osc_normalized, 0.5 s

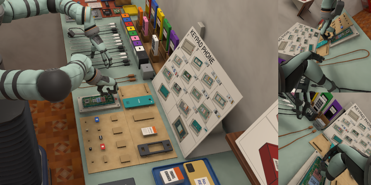R 552 -145 32, 5 -1 -100, 100 0 5, 0, tips 15 29 91, 16 46 92, 6 37 58. L 546 36 71, 0 0 -100, -57 82 0, 81, tips 13 10 103, 18 -89 104, 3 -90 105. Base. Camera 396 -1106 922, 21 71 -67, 97 -25 4

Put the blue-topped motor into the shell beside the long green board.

[0.009, 0.034, -0.020, 0.000, 0.000, 0.000, 1.00, 0.000, 0.000, 0.000, 0.000, 0.000, 0.000, 0.000, 0.000, 0.000, 0.000, 0.000, 0.000, 0.000, 0.000, 0.000, -1.00, 0.000, 0.000, 0.000, 0.000, 0.000, 0.000, 0.000, 0.000, 0.000, 0.000, 0.000, 0.000]
